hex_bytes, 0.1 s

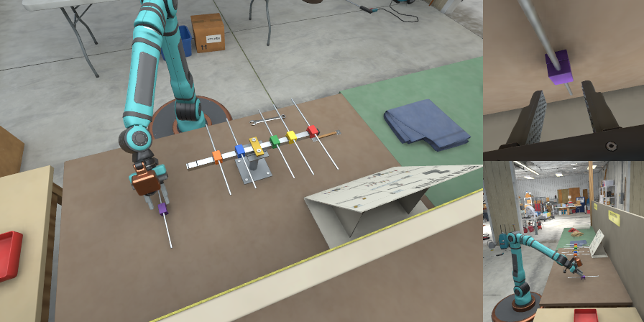R -262 736 277, 29 65 -71, 93 0 38, 43. Camera 788, 2 85 52, 100 -3 0

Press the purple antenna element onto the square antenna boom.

82980984A8008008009CA
